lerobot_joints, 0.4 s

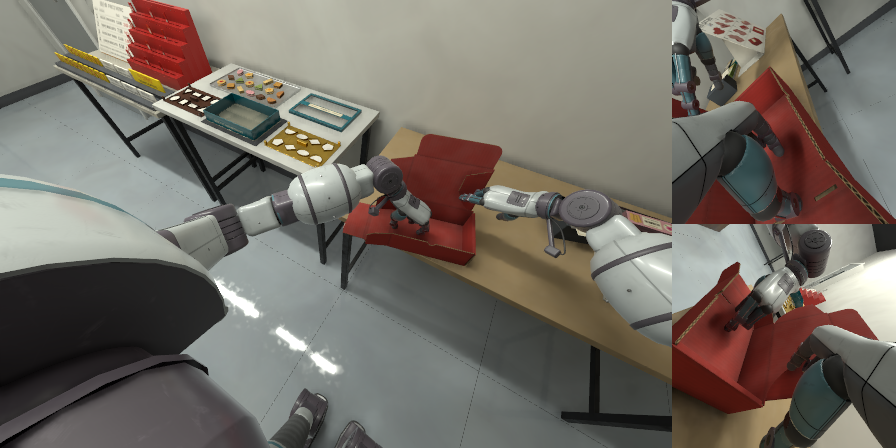R joints 63 41 -61 89 92 -40 -78, 772 -89 130, 51 19 -84, -7 98 18, 69, tips 21 -2 153, 21 120 155, 9 55 93. L joints 45 33 -44 95 61 -63 -44, 661 82 24, 15 4 -99, -24 97 0, 38, tips 21 -17 154, 21 -99 155, 9 -54 93. Torso joints 534. Base. Camera 129 38 721, 49 30 -82, 52 -85 0
{"right_j1.pos": 63.3, "right_j2.pos": 41.4, "right_j3.pos": -60.6, "right_j4.pos": 88.9, "right_j5.pos": 92.3, "right_j6.pos": -39.8, "right_j7.pos": -77.7, "right_grip.pos": 58, "right_thumb_x.pos": 21.0, "right_thumb_y.pos": -2.1, "right_thumb_z.pos": 153.4, "right_index_x.pos": 21.4, "right_index_y.pos": 120.2, "right_index_z.pos": 154.7, "right_middle_x.pos": 8.8, "right_middle_y.pos": 54.6, "right_middle_z.pos": 92.7, "left_j1.pos": 44.9, "left_j2.pos": 32.8, "left_j3.pos": -43.5, "left_j4.pos": 95.1, "left_j5.pos": 61.4, "left_j6.pos": -62.5, "left_j7.pos": -43.6, "left_grip.pos": 32, "left_thumb_x.pos": 21.3, "left_thumb_y.pos": -17.5, "left_thumb_z.pos": 153.6, "left_index_x.pos": 21.4, "left_index_y.pos": -98.6, "left_index_z.pos": 154.9, "left_middle_x.pos": 8.5, "left_middle_y.pos": -54.2, "left_middle_z.pos": 93.0, "t1.pos": 534.4, "forward.pos": 0.0, "left.pos": 0.0, "turn_left.pos": 0.0}

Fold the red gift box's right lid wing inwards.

{"right_j1.pos": 63.0, "right_j2.pos": 44.2, "right_j3.pos": -61.2, "right_j4.pos": 92.3, "right_j5.pos": 92.2, "right_j6.pos": -39.3, "right_j7.pos": -75.8, "right_grip.pos": 53, "right_thumb_x.pos": 21.0, "right_thumb_y.pos": 2.9, "right_thumb_z.pos": 153.4, "right_index_x.pos": 21.3, "right_index_y.pos": 114.7, "right_index_z.pos": 154.9, "right_middle_x.pos": 8.8, "right_middle_y.pos": 54.6, "right_middle_z.pos": 92.2, "left_j1.pos": 44.7, "left_j2.pos": 32.3, "left_j3.pos": -43.9, "left_j4.pos": 94.0, "left_j5.pos": 60.9, "left_j6.pos": -62.2, "left_j7.pos": -43.9, "left_grip.pos": 36, "left_thumb_x.pos": 23.3, "left_thumb_y.pos": -16.5, "left_thumb_z.pos": 153.6, "left_index_x.pos": 21.4, "left_index_y.pos": -105.6, "left_index_z.pos": 154.9, "left_middle_x.pos": 8.8, "left_middle_y.pos": -54.2, "left_middle_z.pos": 93.2, "t1.pos": 533.1, "forward.pos": 0.0, "left.pos": 0.0, "turn_left.pos": 0.0}
